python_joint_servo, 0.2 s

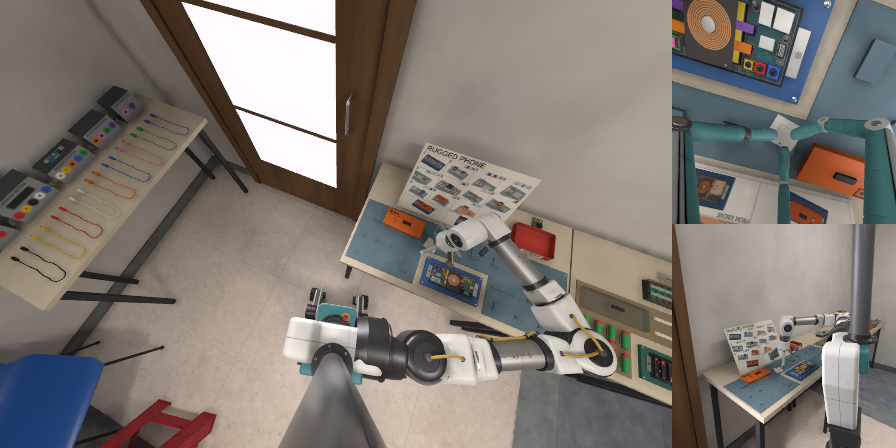R joints 92 84 -89 120 -99 82 154, 433 -365 20, 15 -4 -99, 47 88 3, 19, tips 0 -16 168, 14 8 168, -14 8 168. Torso joints 273. Base. Camera 120 -1 949, 36 6 -93, 15 -99 -1
arm.servo_j([1.601, 1.474, -1.548, 2.098, -1.729, 1.437, 2.694])
arm.gripper.move(0.019)
arm.move_thumb(0.000, -0.016, 0.168)
arm.move_index(0.014, 0.008, 0.168)
arm.move_middle(-0.014, 0.008, 0.168)
torso.move(0.273)
base.move(0.000, 0.000, 0.000)

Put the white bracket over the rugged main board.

arm.servo_j([1.583, 1.472, -1.556, 2.092, -1.744, 1.413, 2.710])
arm.move_index(0.014, 0.008, 0.167)
